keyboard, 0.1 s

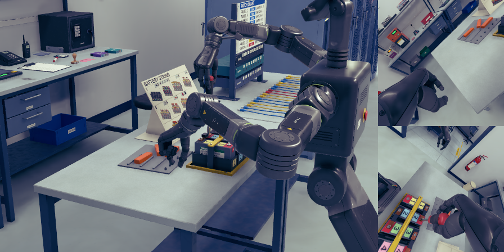R 84 478 1979, 9 98 18, -55 20 -81, 27, tips 17 26 125, 22 68 128, 3 69 129, -10 40 66, -22 39 60. L -37 592 1451, 0 100 0, 81 0 -58, 6, tips 16 -32 124, 16 -62 126, 6 -43 74, -10 -40 66, -22 -39 59. Base. Camera 792, 0 31 95, 100 0 0

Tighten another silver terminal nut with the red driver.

R> x14
